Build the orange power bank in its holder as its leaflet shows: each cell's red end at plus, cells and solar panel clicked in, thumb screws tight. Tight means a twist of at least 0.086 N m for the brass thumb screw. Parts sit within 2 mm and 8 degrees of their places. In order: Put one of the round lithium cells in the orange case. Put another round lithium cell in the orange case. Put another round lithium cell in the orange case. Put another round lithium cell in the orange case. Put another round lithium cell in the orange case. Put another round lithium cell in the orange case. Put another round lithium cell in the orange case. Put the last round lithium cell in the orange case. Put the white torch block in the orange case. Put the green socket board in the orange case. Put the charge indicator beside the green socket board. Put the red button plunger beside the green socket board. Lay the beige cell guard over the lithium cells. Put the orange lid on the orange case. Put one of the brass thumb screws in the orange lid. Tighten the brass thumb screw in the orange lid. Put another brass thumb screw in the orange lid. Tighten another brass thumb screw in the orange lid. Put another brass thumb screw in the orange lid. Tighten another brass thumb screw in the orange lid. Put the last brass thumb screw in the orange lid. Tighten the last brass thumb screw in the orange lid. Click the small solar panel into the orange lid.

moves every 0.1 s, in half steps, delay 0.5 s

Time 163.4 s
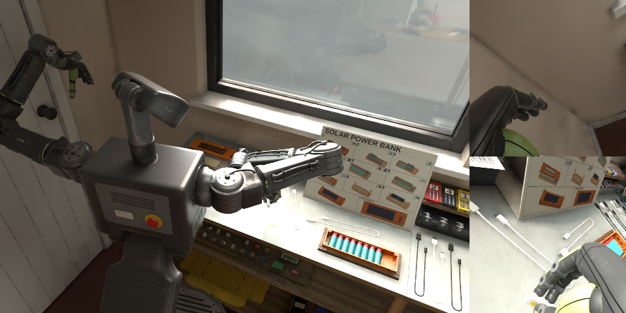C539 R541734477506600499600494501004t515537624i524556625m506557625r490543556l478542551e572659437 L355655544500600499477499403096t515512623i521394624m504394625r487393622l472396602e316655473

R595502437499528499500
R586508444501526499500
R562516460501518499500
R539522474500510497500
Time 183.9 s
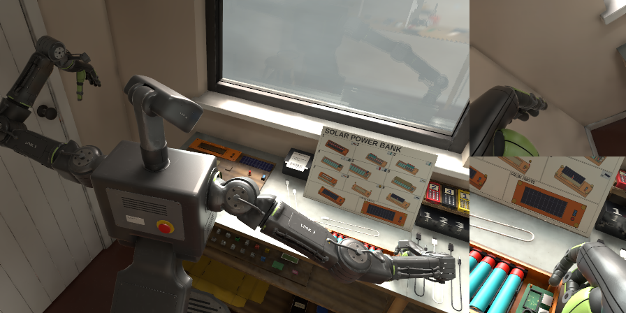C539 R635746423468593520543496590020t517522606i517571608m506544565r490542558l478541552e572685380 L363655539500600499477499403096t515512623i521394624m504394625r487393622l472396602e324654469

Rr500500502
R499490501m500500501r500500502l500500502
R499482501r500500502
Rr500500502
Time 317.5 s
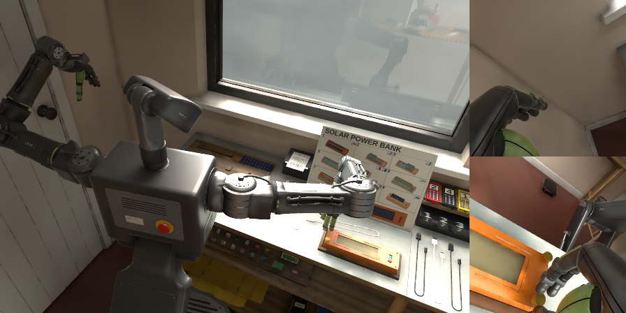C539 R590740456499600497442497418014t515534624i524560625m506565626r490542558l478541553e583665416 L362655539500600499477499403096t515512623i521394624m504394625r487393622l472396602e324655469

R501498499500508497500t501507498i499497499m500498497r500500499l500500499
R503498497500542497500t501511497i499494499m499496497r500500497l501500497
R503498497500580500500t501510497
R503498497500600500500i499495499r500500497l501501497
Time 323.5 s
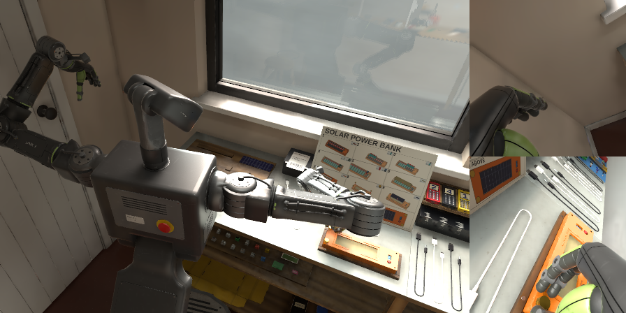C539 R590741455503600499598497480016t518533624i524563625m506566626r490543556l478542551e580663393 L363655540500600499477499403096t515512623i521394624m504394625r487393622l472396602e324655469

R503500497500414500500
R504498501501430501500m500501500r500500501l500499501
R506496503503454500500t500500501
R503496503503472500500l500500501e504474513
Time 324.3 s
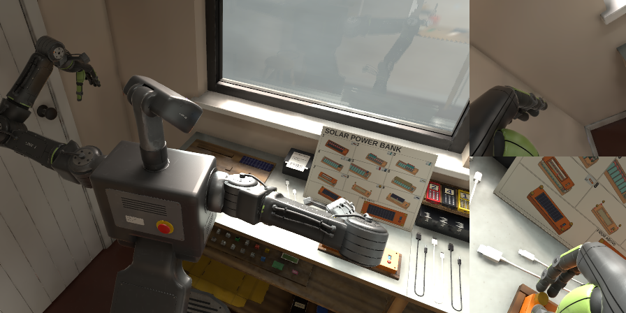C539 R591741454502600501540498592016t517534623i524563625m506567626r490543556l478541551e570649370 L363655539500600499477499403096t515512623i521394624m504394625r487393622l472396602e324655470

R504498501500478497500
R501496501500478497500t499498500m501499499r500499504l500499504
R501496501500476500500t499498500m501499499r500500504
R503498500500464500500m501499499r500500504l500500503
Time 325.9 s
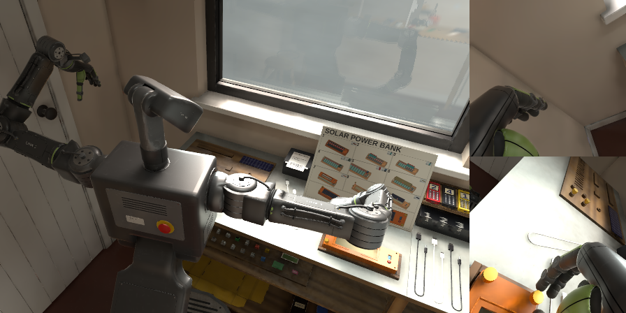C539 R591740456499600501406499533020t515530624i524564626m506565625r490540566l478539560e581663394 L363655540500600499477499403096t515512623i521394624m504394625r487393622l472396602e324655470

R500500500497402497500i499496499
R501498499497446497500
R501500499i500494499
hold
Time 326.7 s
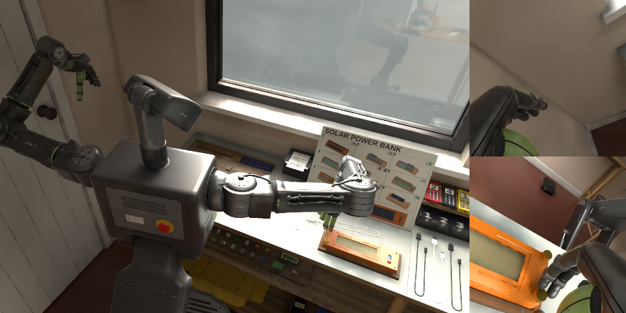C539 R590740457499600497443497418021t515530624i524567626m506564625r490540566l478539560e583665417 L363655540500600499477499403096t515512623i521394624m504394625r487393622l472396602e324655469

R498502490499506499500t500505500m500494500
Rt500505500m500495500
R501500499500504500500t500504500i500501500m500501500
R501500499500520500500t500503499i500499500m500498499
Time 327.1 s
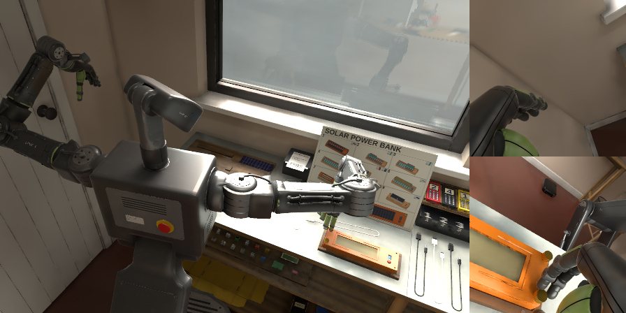C539 R590740456499600497442497419017t515532625i524566626m506561626r490540566l478539560e583665416 L363655540500600499477499403096t515512623i521394624m504394625r487393622l472396602e324655469

R501500499500558500500t500506498i500497500m500496498r500500498l501500498
R501500496500590500500t501509496i499495499m500493497r500500497
R503500494500602500500t501510496l501500497
R503498494500606500500r500500497
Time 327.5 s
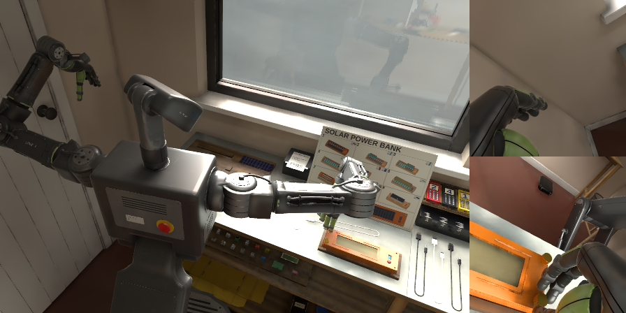C539 R590740455499600497439497421012t515535625i524566625m506558626r490540566l478539560e583665415 L363655540500600499477499403096t515512623i521394624m504394625r487393622l472396602e324655469

R500498494501604499500t502509497i500497499r500500497l501500497
R500498494501606499500r500500497
R497496494501606501500r500500497l500500498e479484410
R497496494501606501500m499497499r500500497l500500498e471488404 Le500498500
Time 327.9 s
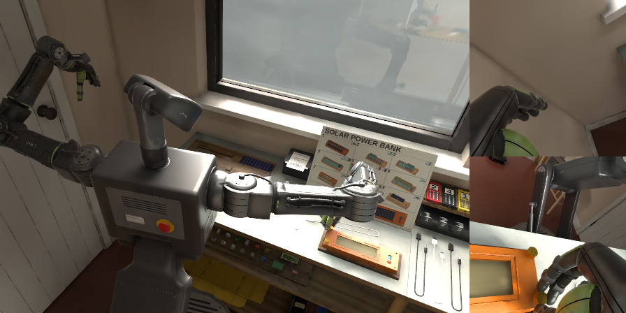C539 R590741455498600497406497467006t514537623i523563625m506555624r490540564l479539557e583665409 L363655540500600499477499403096t515512623i521394624m504394625r487393622l472396602e324655469

R496496496501606499500
R494498497501604499500r500501498l500501498
R494498497503602500500
R493496499503590500500
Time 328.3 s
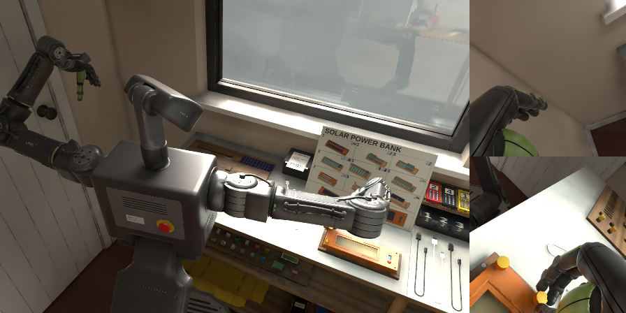C539 R591741455498600499410498543006t514537623i524563624m507555624r490540560l479539554e580662392 L363655540500600499477499403096t515512623i521394624m504394625r487393622l472396602e324655470

R493496501503560500500i499496499m501500500r499501499l500501499
R494496506503532500500
R494496506500522500500
R494496506500520500500m500499500r500501499l500501499
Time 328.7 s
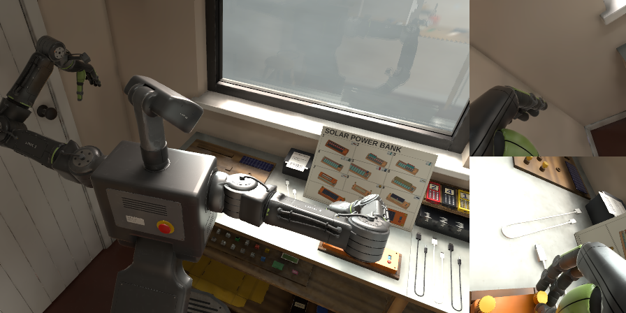C539 R591741454499600501465499594005t514538623i524563624m506553624r491540558l479540552e573657375 L363655539500600499477499403096t515512623i521394624m504394625r487393622l472396602e324654469

R494496506501518499500
R496496504501520499500
R494496503500520500500
R494496506501520501500t504509497r500501500e504466521
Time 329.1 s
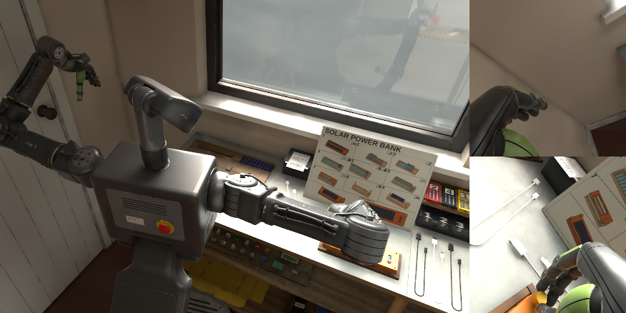C539 R591741453500600501498499600005t514538623i524563624m506553624r490541557l478541551e571651372 L363655539500600499477499403096t515512623i521394624m504394625r487393622l472396602e324654469

R492496506501518501500e502482510
R492496506501518501500e497504492
R492494506501524501500t505510497m500498499
R492494509500532500500
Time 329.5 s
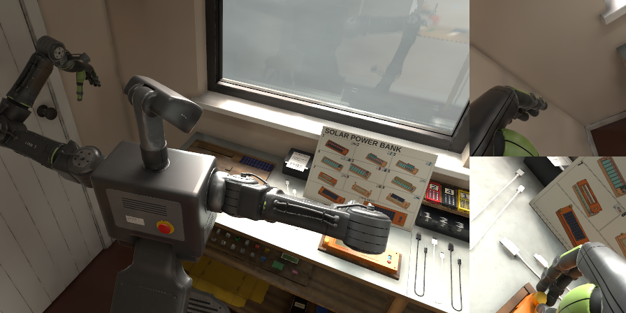C539 R591741453501600501513499599005t513538623i523562624m506554624r490542556l478542551e571645375 L363655539500600499477499403096t515512623i521394624m504394625r487393622l472396602e324654469

R492494509501536499500e490542470
R493492510501536499500
R493492510501536499500
R492494511501546499500t506510497
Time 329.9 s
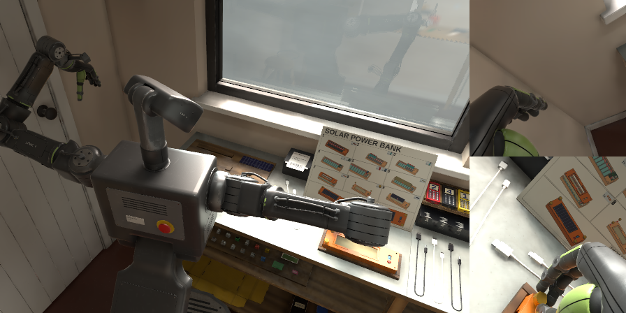C539 R591741453501600501529499596005t513538623i523562624m506554624r490543556l478542551e571645374 L363655539500600499477499403096t515512623i521394624m504394625r487393622l472396602e324654469

R492494511501572501500
R492492514501594501500
R493492516501604499500
R495492517501602499500
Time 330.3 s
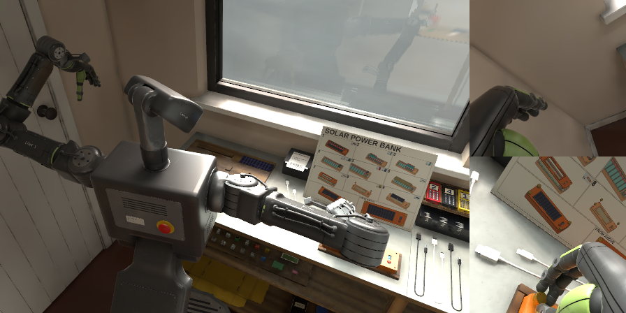C539 R591741453502600500554498584005t513538623i523562624m506554624r490543556l478542551e569653369 L363655539500600499477499403096t515512623i521394624m504394625r487393622l472396602e324654469

R495494517501602499500
R496494518501604499500
R499492518500606497500t507510497
R502492518500604497500
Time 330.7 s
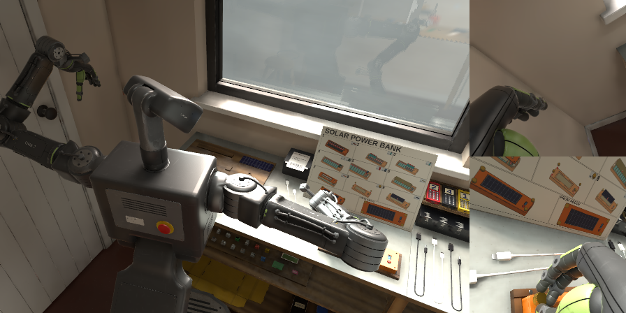C539 R590741453502600500594498534005t513538623i523562624m506554624r490543556l478542551e574661377 L363655539500600499477499403096t515512623i521394624m504394625r487393622l472396602e324654469

R503494517501604499500e512502585
R504494513501588499500e505498564
R504494510501548499500t505508497i499494498m499496498
R504494507501514499500
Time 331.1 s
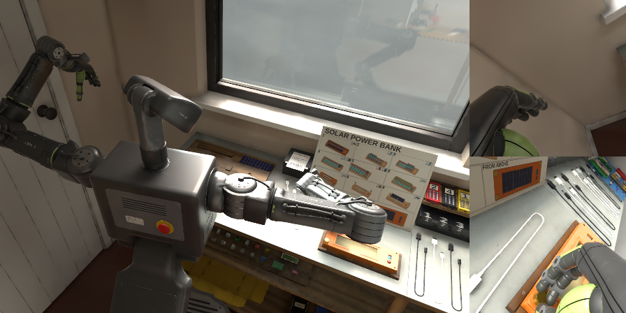C539 R589741454503600498591497459005t513538623i523563625m506555625r490543556l478542551e582664399 L363655539500600499477499403096t515512623i521394624m504394625r487393622l472396602e324654469

hold
Rt503507498i499493498
R503496506
Rt502506498i499494498
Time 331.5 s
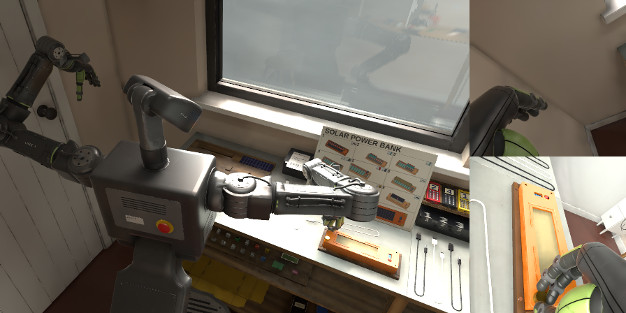C539 R589740456502600496552496415005t516539623i524564625m506555625r490543556l478542551e583664412 L362655540500600499477499403096t515512623i521394624m504394625r487393622l472396602e324654469

R503498500501500499500t501503499i500498499m500499499
R503502494t500499500i500501500m500501500
R504502496500500500500t500497500i500503500m500503500
R506500497500494500500t501496500i500504500m500504500
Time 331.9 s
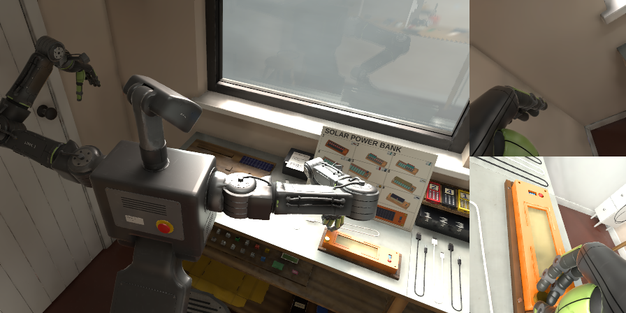C539 R589740456502600497551496414005t516539623i523564625m505555625r490543556l478542551e583664412 L362655539500600499477499403096t515512623i521394624m504394625r487393622l472396602e324654469

R504500499500460500500i500503500
R503500497500416500500i500498500
R500498497500392500500i500495500m500501500
R499498496500386500500i500495500
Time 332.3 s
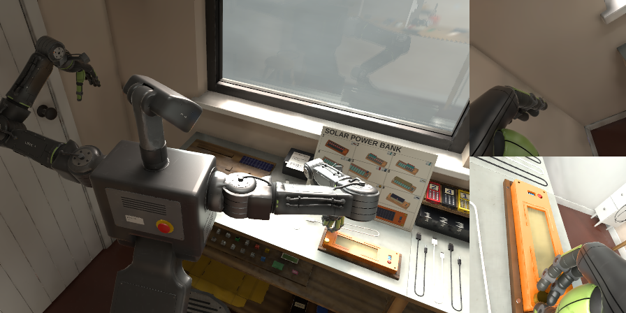C539 R589740455502600497551496414008t515537624i523565625m505555624r490543556l478542551e583664411 L362655540500600499477499403096t515512623i521394624m504394625r487393622l472396602e324654469

R499498496500386500500
R500498497503386500500e461490383
R501496499503386500500
R500496497500388500500e448480399
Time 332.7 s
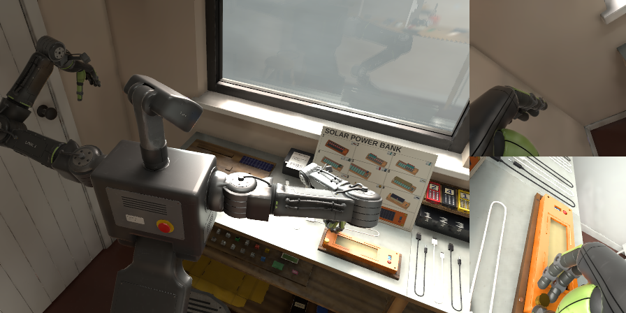C539 R590741455503600497587496451013t517534624i523566625m505559625r490543556l478542551e582664401 L363655540500600499477499403096t515512623i521394624m504394625r487393622l472396602e324654469

R501496499500398500500
R503498500503410500500
R503500500503420503500m500499500
R501498501503446503500
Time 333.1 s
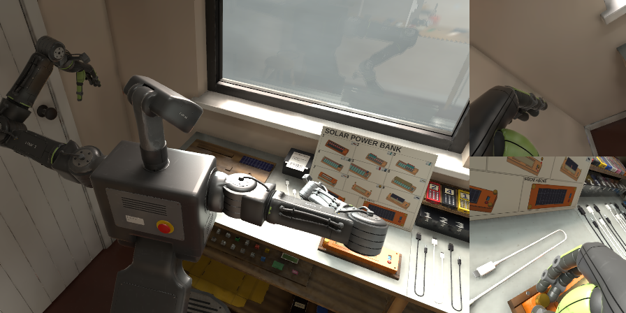C539 R590741454503600500594497533012t517534624i523563625m505560625r490543556l478542551e575661377 L363655539500600499477499403096t515512623i521394624m504394625r487393622l472396602e324655469

R501498504503470500500
R500498503501480499500
R500498500500482500500e504482513
R501498501500482500500
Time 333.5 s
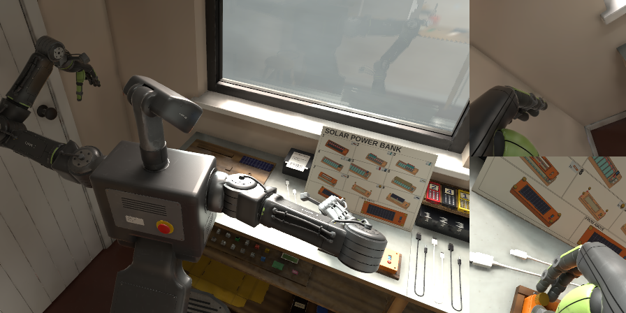C539 R590741453502600500551499586012t517534623i523563625m505560625r490543556l478542551e569652369 L363655539500600499477499403096t515512623i521394624m504394625r487393622l472396602e324654469

R501498501500482500500e507476521
R501500501500482500500e507478521
R501500501500482500500
R503498500499482499500t499501500e501504501
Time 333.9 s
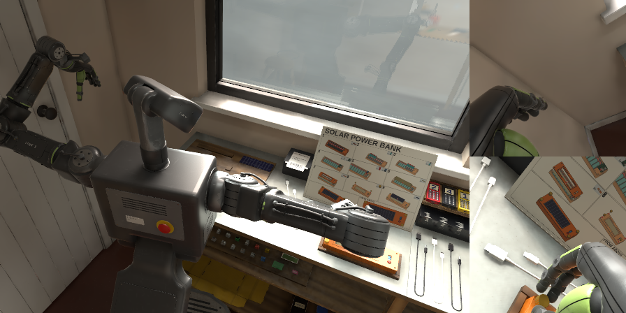C539 R590741454502600501533498594012t516534624i523563625m505559625r490543556l478542551e570647372 L363655539500600499477499403096t515512623i521394624m504394625r487393622l472396602e324654469

R504496501500482497500
R501498501501480499500e497528483
R501498501500478500500t500502499
R501498501497464500500t500503499
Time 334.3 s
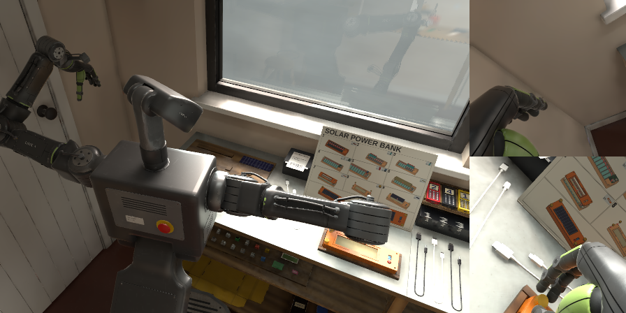C539 R591741454501600501520499598012t517534624i523563625m505559625r490543556l478542551e572643376 L363655539500600499477499403096t515512623i521394624m504394625r487393622l472396602e324654469

R503498503499446499500
R501498504500436500500
R500498506500424500500
R500500506499406499500
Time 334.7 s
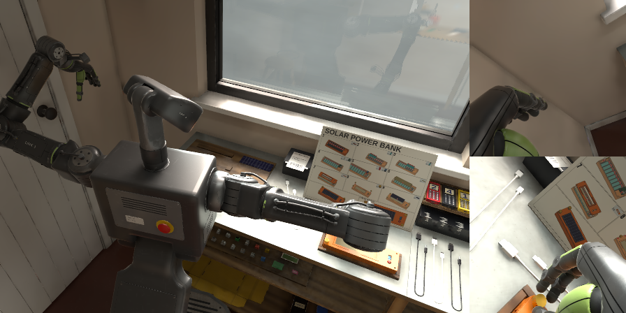C539 R591741454502600502505498600013t516533624i523563625m505559625r490543556l478542551e571648373 L363655539500600499477499403096t515512623i521394624m504394625r487393622l472396602e324654469

R501500507499392499500
R499502507497386500500
R499502507496386499500
R496504504496386499500t500502499
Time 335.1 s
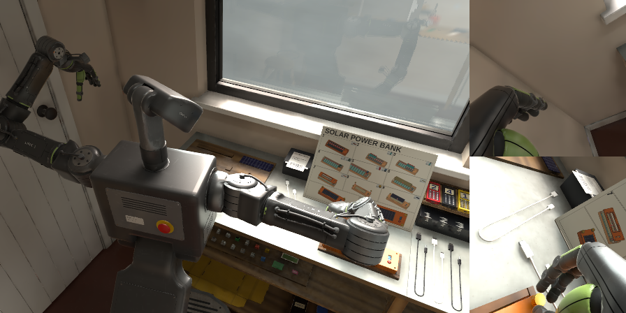C539 R591740454500600502459499591012t516534623i523563625m505559625r490543556l478542551e574658375 L363655539500600499477499403096t515512623i521394624m504394625r487393622l472396602e324654469

R496502501496384499500
R496502501496386499500t500499500
R499502501497386497500i500499500
R500502500497386497500
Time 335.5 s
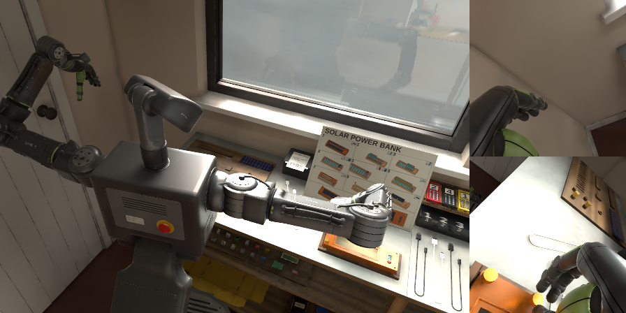C539 R591740456499600501405499532011t516535623i523563625m505559625r490543556l478542551e581662395 L363655539500600499477499403096t515512623i521394624m504394625r487393622l472396602e324654469

R500500500497406497500i500497500
R501500499497452497500i500495499e500496517
Ri499494498
R503502500500498497500i499493498
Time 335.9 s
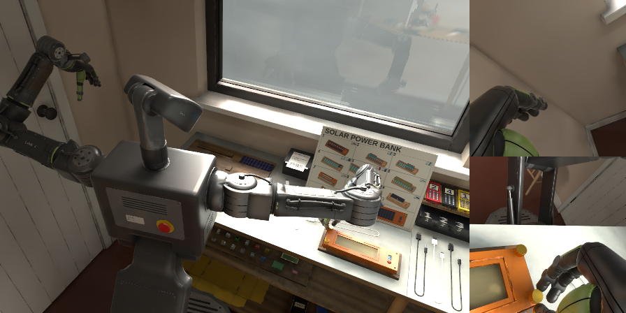C539 R590740457499600499414499450012t516535623i524565625m505559625r490543556l478542551e583666412 L363655540500600499477499403096t515512623i521394624m504394625r487393622l472396602e324654469

R503502500i499492498
Ri499492498
R503502497499502499500t499500501i500497499m501496500r500497510l501497509
R504502490497504500500i500499499
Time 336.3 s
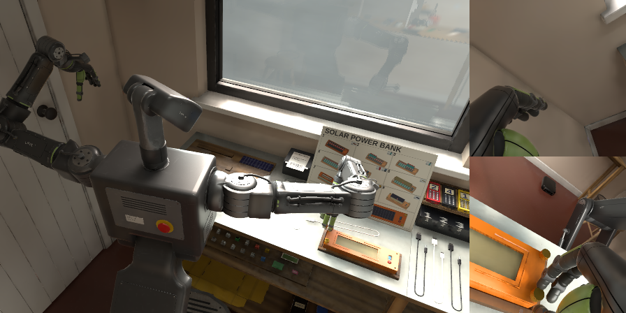C539 R590740457499600498442498418013t516535623i524566626m505559625r490543556l478542551e583666416 L362655540500600499477499403096t515512623i521394624m504394625r487393622l472396602e324654469

R507502487497506500500t499501501m501496500
Rt500502501m500496500
R503502494500504500500t500503500i500501500m500496500
R503502494499504499500t500504500i500502501m500495500
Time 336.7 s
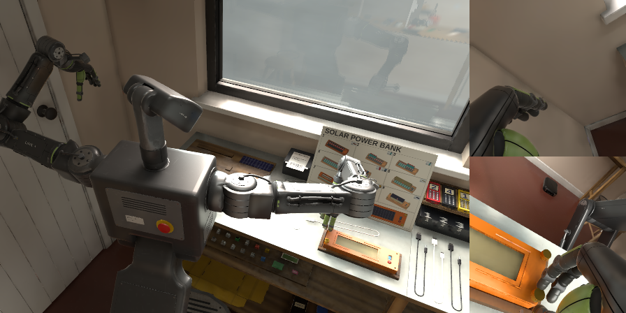C539 R590740457500600498442498418012t516535623i524566626m505558625r490542558l478541552e583666416 L363655540500600499477499403096t515512623i521394624m504394625r487393622l472396602e324654469

R504502496499524499500t500502499i500501500m500499499
R504502496500562497500t500506498i500498500m500498498r500501499l500500499
R506502494501594499500t501510497i499495499m500496497r500500497l500500497
R504502493500604500500t502511496i499495499m500495497l501500497
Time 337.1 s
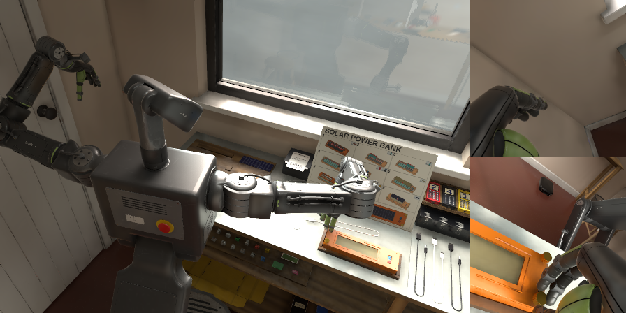C539 R590740455498600497440496420009t515536625i524565625m506554626r490540566l479539560e583666416 L362655540500600499477499403096t515512623i521394624m504394625r487393622l472396602e324654469

R503500491500606500500t502509497r500500497
R501500493499606499500i500496499m500498499r500500497l501501497
R500498492500606500500r500500497
R499498493500606500500r500500497e479478410
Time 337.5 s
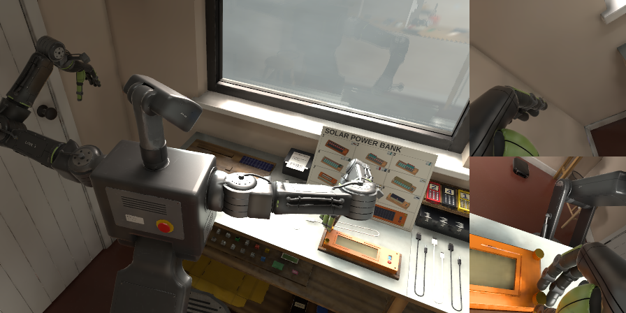C539 R590741455498600497413497450005t514538624i524565625m506553625r490540565l479539558e583666412 L363655540500600499477499403096t515512623i521394624m504394625r487393622l472396602e324654469

R496498493500606500500t504508497m500497499r500500497l500500498
R496498493500606500500l500500498e466478406
R494498494500606500500r500501498l500500498
R494500497501604499500t504508498i499496499r500501498l500501498
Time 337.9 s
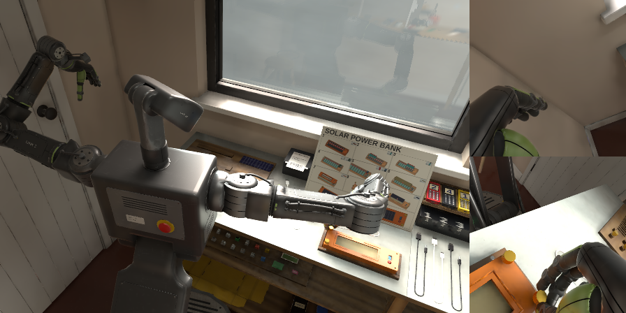C539 R591741455498600499403498525003t513539623i524564625m506551623r490540561l479540555e581663397 L363655540500600499477499403096t515512623i521394624m504394625r487393622l472396602e324654469

R494498497501588499500
R494496500503556500500r499501499
R494498503503530500500i499496499l500501499
R496498504501518501500t504509497i499495499r499502499
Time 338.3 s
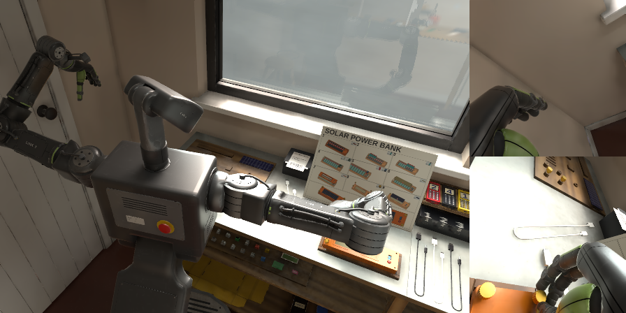C539 R591741454498600500449499586002t513539623i524564625m506550623r490540558l479540552e575658378 L363655539500600499477499403096t515512623i521394624m504394625r487393622l472396602e324654469

R496498504500516500500i499496499l500501500
R496498504500516500500
R496498504500518500500
R496498504500518500500
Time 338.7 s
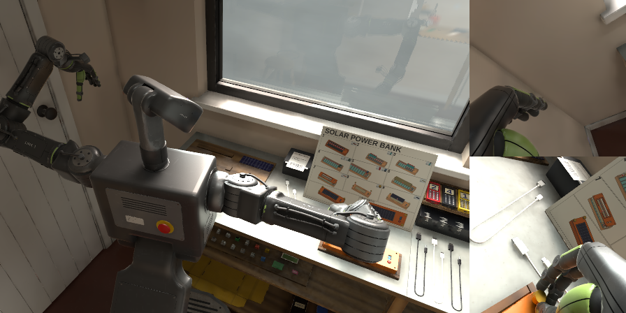C539 R591741453500600501493499600002t513539623i524563625m506550623r490541557l479541551e571652372 L363655539500600499477499403096t515512623i521394624m504394625r487393622l472396602e324654469

R496498504501516499500
R496498504501516499500e502476513
R496498504501516501500
R493498504500516503500e502482510
